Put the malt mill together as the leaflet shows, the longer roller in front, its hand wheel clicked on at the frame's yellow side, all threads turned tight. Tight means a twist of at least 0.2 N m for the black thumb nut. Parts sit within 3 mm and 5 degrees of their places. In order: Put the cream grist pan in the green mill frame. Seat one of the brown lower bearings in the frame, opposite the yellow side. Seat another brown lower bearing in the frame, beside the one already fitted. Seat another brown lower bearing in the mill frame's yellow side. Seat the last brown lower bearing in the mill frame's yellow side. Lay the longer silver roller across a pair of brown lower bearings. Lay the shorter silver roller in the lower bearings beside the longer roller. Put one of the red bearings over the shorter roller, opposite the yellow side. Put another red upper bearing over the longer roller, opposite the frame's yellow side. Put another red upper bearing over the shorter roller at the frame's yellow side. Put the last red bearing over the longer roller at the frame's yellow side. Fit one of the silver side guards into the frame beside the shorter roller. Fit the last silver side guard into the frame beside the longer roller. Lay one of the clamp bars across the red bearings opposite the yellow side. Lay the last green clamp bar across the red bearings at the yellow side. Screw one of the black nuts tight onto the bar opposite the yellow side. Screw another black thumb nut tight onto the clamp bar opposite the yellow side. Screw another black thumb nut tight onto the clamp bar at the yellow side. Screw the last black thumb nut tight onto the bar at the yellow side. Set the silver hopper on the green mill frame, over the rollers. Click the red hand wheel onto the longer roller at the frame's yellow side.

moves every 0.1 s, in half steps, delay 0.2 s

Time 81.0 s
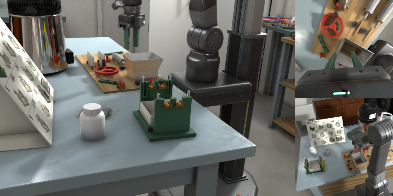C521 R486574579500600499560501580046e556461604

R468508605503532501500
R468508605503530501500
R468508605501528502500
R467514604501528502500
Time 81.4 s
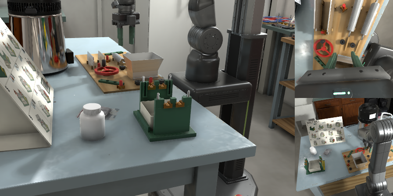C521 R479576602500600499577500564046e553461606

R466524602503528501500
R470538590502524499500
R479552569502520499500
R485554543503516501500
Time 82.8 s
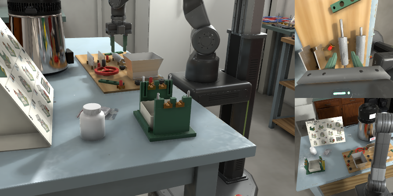C521 R470591633500600500593500537046e530466612

hold
R502500499
hold
R502510499500502500500
R502522499
R502532499
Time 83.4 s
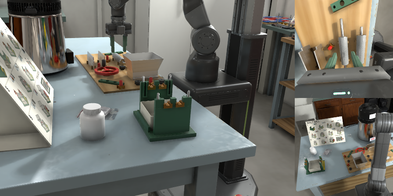C521 R470592632500600500593500537046e530466612

R502538499
R502534499
R502522499
R502510499
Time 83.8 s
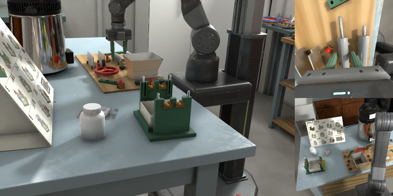C521 R470599632500600500593500536046e525468612

R503504501
hold
hold
R502498499500500500460
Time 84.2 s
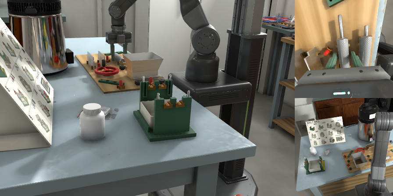C521 R470602632500600500593500536046e522469612

R502498499500500500460
R502498499500500500460
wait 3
R502500499501500502460
R502500499501500502490
R502498499500500500490
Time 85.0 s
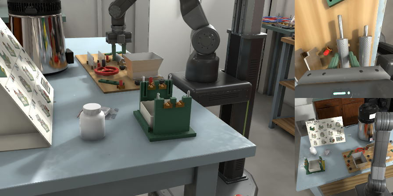C521 R470601632500600500593500536032e522469612

R502484499500500500490
R502464499
R503434496
R506410485
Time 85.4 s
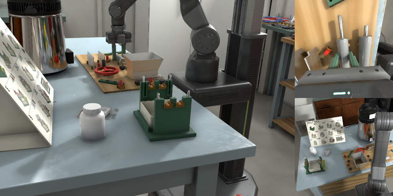C521 R470601632500600500593500536032e523469612

R511408462500502500500
R520420438
R525440417
R528458404
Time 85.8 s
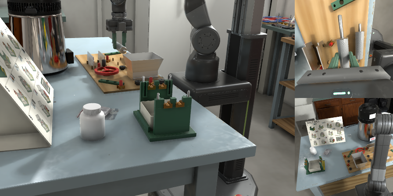C521 R471585628500600500593500536031e537464610

R532474397498502501500
R533484396
R532486395500502500500
R532486395500502500500
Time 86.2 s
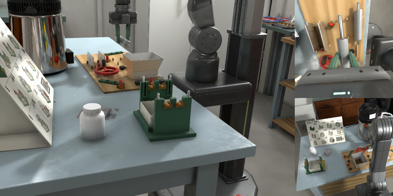C521 R477576609500600500594500535031e551462607

R531486396498502501500
R532488397
R531486396
R532486395500502500500
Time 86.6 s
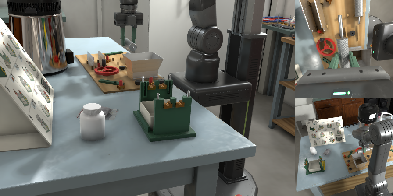C521 R483574586500600501594500534031e556461605

R532486395
R531488396497502499500
R531486396497502499500
R531486396
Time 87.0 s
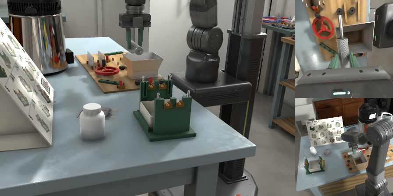C521 R490572564500600501595500532031e556461602

R531486396500502500500
R531486396498504501500
R532486395
R533486396
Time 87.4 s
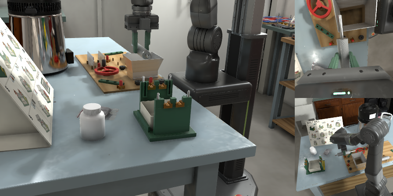C521 R498570538500600501595500531031e553462592

R531486396499502498500
R531486396
R531488396
R532486397498502501500
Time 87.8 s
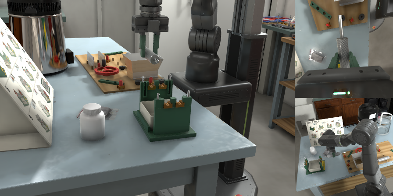C521 R504568519500600501596500529031e552464583

R532486397
R532488397
R531494396498502501500
R531502400
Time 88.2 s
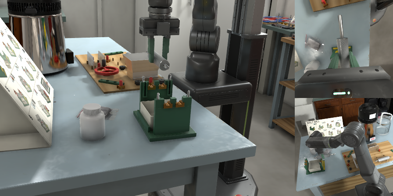C521 R510566496500600501596500528031e551469570

R525522422
R516540447
R509540475499500498500
R504528495
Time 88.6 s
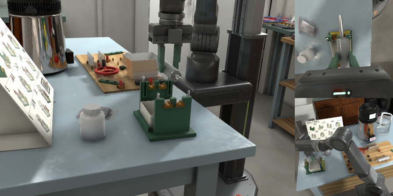C521 R516568475499600501596500527031e552476554

R500512504
hold
hold
hold
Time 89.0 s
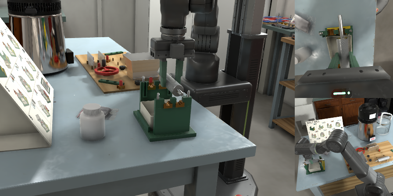C521 R518576472500600500596500527031e551479550

hold
hold
R501492506
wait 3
R501508502
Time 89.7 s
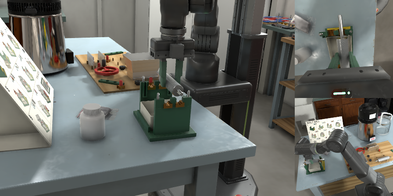C521 R517576472500600500596500527031e551479550

R499524503
R500528504
R502520503
R502508503
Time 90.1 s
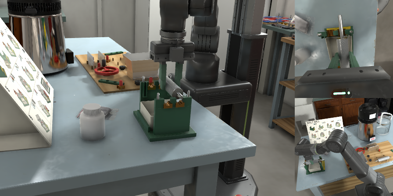C521 R517579472500600500596500527031e551480549

hold
hold
R501494502
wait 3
R501498502500500500510
R501498502500500500506
hold
hold
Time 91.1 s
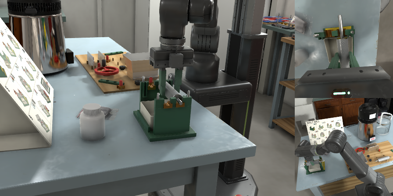C521 R517582472500600500596500527031e551481548

hold
hold
R500494504
R500480504
R499458503498502501500
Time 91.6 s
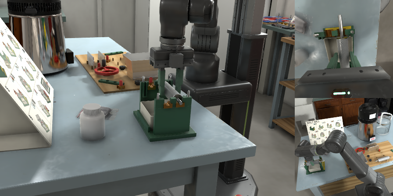C521 R517582472500600500596500527037e551481547

R501432502
R499426519500500500509
R489448559497498499500
R481474593495498498500
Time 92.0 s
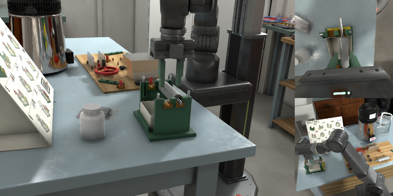C521 R517574472500600500596500526037e551479551

R479490606494498497500
R481502605494498497500
R481506605494498497500
R480506608492500498500
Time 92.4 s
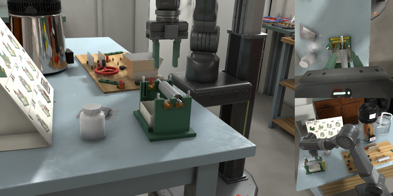C521 R514567489501600496596500528046e552470567

R480506608492500498500
R482506607494498497500
R479506606494498497500
R479506606492498498500
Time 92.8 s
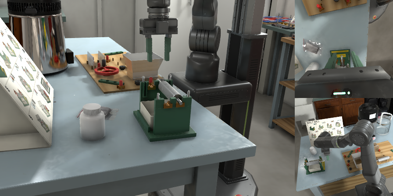C521 R510569512503599490596500528046e553464584

R479506606492498498500
R481506605492498498500
R481506605492498498500
R479506606492498498500
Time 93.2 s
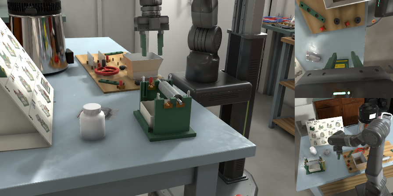C521 R505570535506598483595499530046e557461599

R479508606494498497500
R481508605494498497500
R480506603492498498500
R478506604492498498500
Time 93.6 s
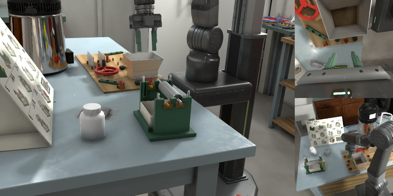C521 R501572557508597477595499532046e562461608

R478506604494498497500
R479508606494498497500
R479508606494498497500
R478508604494498497500
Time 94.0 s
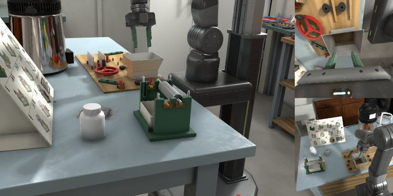C521 R497573580511595470594500533046e563461609

R476506605494498497500
R477506607494498497500
R477508607494498497500
R478514604495498496500
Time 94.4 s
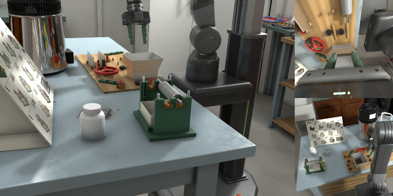C521 R492575603513592464594500534046e555461609

R479524601495496496500
R481536593496498497500
R486550572496498497500
R491554549496498497500
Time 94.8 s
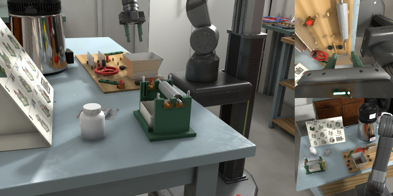C521 R488578625516590459593500536046e540463616

R495548524
R498532508
hold
R501502497
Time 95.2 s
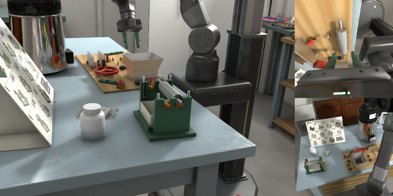C521 R486588637517588456593500536046e527468625

hold
hold
hold
hold
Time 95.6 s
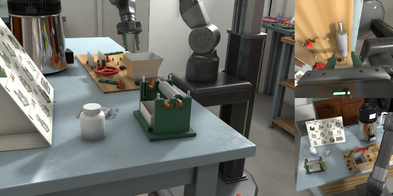C521 R486590637517588457593500536046e526469625

R501500497
hold
R503500496
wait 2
R499510498
R499522498
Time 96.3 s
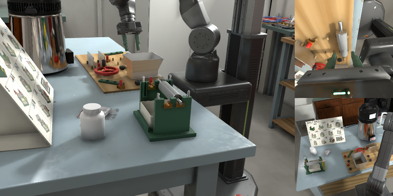C521 R486591636517588457593500536046e526469625

R502532499
R502538499
R502534499
R502522499
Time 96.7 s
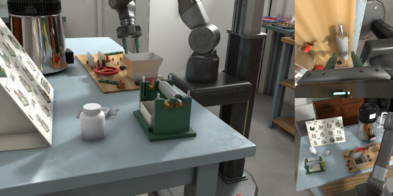C521 R485596636517588456593500537046e522470626

R502510499
R501504497
hold
hold
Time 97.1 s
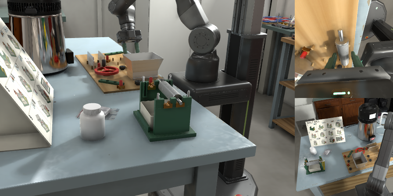C521 R485600636517588456593500536046e518473628

R502498499498500501460
R502498499498500501460
R502498499500500500460
hold
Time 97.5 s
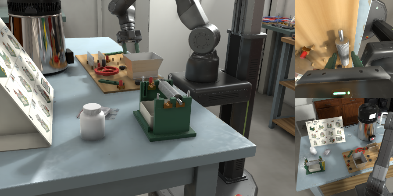C521 R485600636517588456593500537046e518473628

R502500499500500500468
hold
R502496499
R502482499
R502462499
R501434497
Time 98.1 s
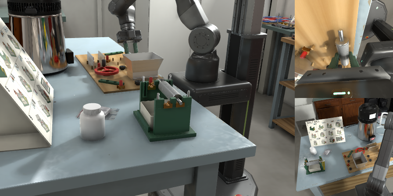C521 R485600636517588456593500537032e518473628

R503410494502500499500
R507406471502500495500
R511418441502500492500
R514442414503502489500
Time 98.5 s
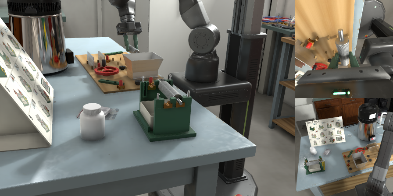C521 R486588636517588457593500536032e527468624

R517462399502502487500
R516480394502502487500
R517488392504502486500
R516490390504502486500
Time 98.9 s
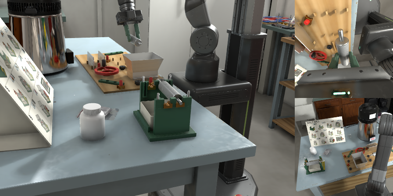C521 R488575619524588459593491536032e539464614

R517490392504502486500
R517490392504502486500
R517490392504502486500
R517490392503502485500
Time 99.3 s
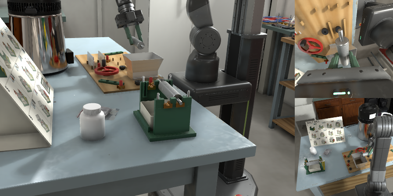C521 R491574596532587462592481534032e544463608

R517490392503502485500
R514490391503504485500
R517492392503504485500
R517492392503502485500
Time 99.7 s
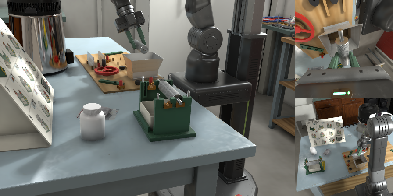C521 R495572572541584465590470532032e543463602

R514490391503502485500
R514490391505504484500
R517490392505504484500
R517490392503502485500
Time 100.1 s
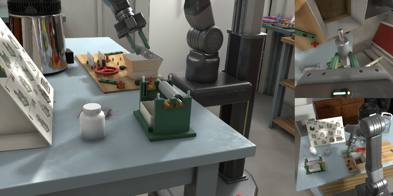C521 R499571548549580467586459529032e538465594

R515490393503502485500
R514490391503502485500
R514490391503504485500
R515490393504504486500
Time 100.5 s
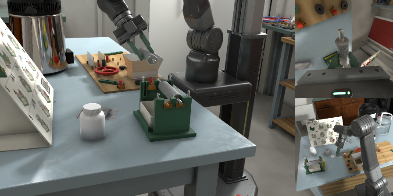C521 R502570525558575469581448526032e533469582

R515490393504502486500
R514488391502502487500
R514490391502502487500
R515492393502502487500
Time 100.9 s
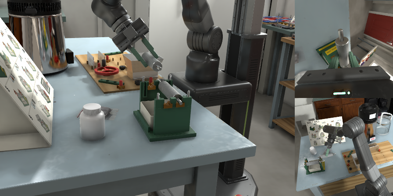C521 R506568501565570471576439522032e528475569

R515498395502502487500
R511510409501504490500
R509522431500504491500
R504528463
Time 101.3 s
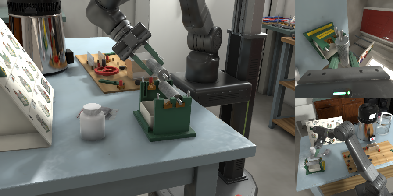C521 R509567478570565472571432520032e525484555

R500526488
R498514501
R497502504
hold
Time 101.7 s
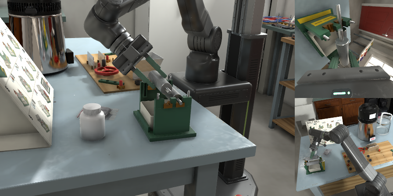C521 R510573468572563472569430519032e522491547

R499496503
hold
hold
R500494504
hold
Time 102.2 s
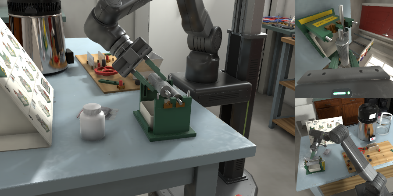C521 R510574468572563471569430519032e522491547

hold
R500494504
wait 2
R500510504501498497500
R500526504
R499530503
R500522504
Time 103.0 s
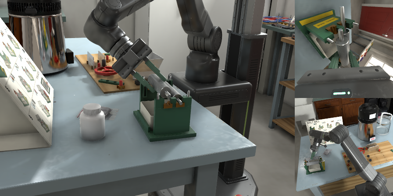C521 R510577468573563472568429519032e522491546

R500510504
hold
hold
hold
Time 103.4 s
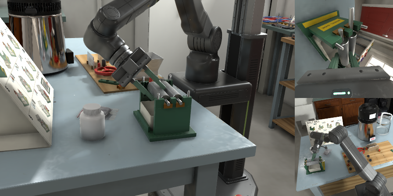C521 R510581468573562472568429519032e520494545

hold
hold
R502500503501500502510
R502500503501500502506
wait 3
R502500503500500500500
hold
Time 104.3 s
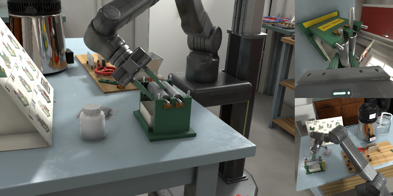C521 R510581468573563472568429519032e520494545

hold
R499496503
R490488506
R476476511
